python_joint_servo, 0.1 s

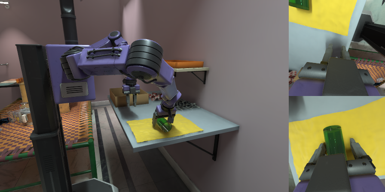R joints 103 57 49 108 -54 -45 -42, 466 -179 823, 5 49 -87, 100 -10 0, 83. L joints 122 5 58 115 -51 -63 17, 338 -30 898, 0 0 -100, -100 5 0, 29. Torso joints 739. Base. Camera 82 -882 1191, 36 90 -26, 93 -37 -1
right.servo_j([1.801, 0.999, 0.859, 1.888, -0.935, -0.781, -0.736])
right.gripper.move(0.083)
left.servo_j([2.124, 0.096, 1.018, 2.003, -0.883, -1.103, 0.299])
left.gripper.move(0.029)
torso.move(0.739)
base.move(0.000, 0.000, 0.000)

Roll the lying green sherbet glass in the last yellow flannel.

right.servo_j([1.829, 1.027, 0.856, 1.904, -0.921, -0.812, -0.734])
left.servo_j([2.110, 0.051, 1.019, 1.979, -0.890, -1.089, 0.317])
